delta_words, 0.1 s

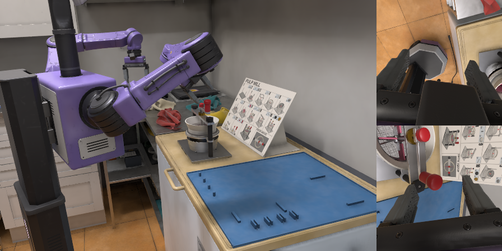R 48 285 1237, 55 78 29, 68 -62 39, 72. L -268 275 1535, 0 100 0, 99 0 -14, 94. Base. Camera 567, -1 32 95, 100 5 0

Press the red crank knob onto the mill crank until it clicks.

R left 7 down 8 near 2 tipaway 6 tipright 11 L right 0 B500500500
